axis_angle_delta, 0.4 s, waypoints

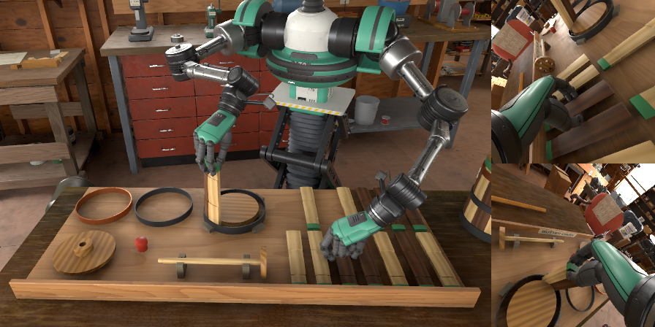R 591 -48 960, 9 -3 -100, 96 -25 9, 9, tips 14 36 125, 22 60 127, 3 60 128, -10 40 66, -21 39 60. L 566 283 789, 1 0 -100, -42 91 0, 39, tips 15 -19 124, 24 -74 125, 6 -74 125, -10 -40 66, -22 -39 59. Base. Camera 1251 368 1440, -76 -38 -52, -45 90 -1

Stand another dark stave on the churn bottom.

right position: 0.1 0.0 0.0; rotation: 0.17 0.97 -0.17 0.1; gripper: 0.9; thumb: 0.0 -0.1 0.0; middle: 0.0 0.0 0.0; ring: -0.1 0.0 0.0; little: 0.1 0.0 0.0
left position: 0.0 -0.1 -0.2; rotation: 0.58 0.80 -0.15 0.3; gripper: 3.0; thumb: 0.0 -0.5 0.0; index: 0.0 0.4 0.0; middle: 0.0 0.3 0.0; ring: 0.0 0.0 0.0; little: 0.0 0.0 0.0
base: 0.0 0.0 0.0
